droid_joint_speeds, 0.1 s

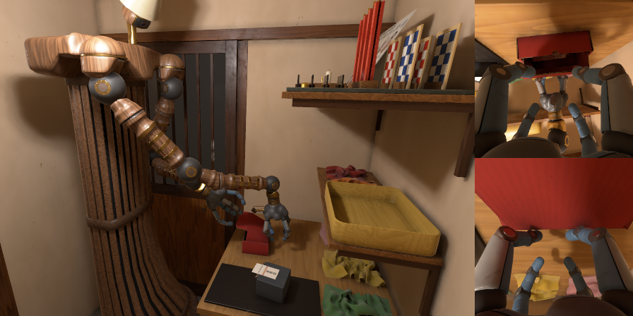R joints -24 35 -13 46 3 -72 -14, 730 113 896, 18 1 -98, 65 75 13, 69, tips 0 -45 179, 46 0 180, 0 44 179, -45 0 179. L joints -11 -27 -18 115 -50 -48 1, 506 100 995, 81 12 -57, -46 73 -50, 103, tips 0 62 179, 62 0 179, 0 -61 179, -62 0 179. Torso joints 644. Base. Camera 815 -1073 1624, -25 93 -26, 97 26 2

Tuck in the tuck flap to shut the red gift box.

[0.00, -0.01, 0.00, 0.02, 0.00, -0.01, 0.00, 0.64, 0.000, 0.000, 0.000, -0.007, 0.006, -0.013, 0.000, 0.000, 0.000, 0.000, 0.000, 0.000, 0.02, 0.12, 0.05, -0.09, 0.09, 0.01, -0.06, 0.47, 0.000, 0.000, 0.000, 0.000, 0.000, 0.000, 0.000, 0.000, 0.000, 0.000, 0.000, 0.000, 0.000, 0.000, 0.000, 0.00]
